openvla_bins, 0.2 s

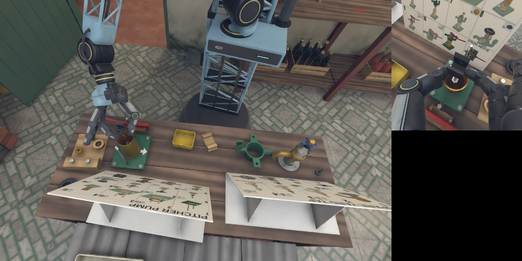R -268 5 703, 20 94 27, -94 26 -23, 28, tips 0 -27 176, 30 112 167, 0 25 178, -30 111 168. Base. Camera 780, 5 -51 -86

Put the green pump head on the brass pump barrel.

128 128 128 128 128 128 55 128 129 128 128 131 126 128 128 128 128 133 124 128 128 128
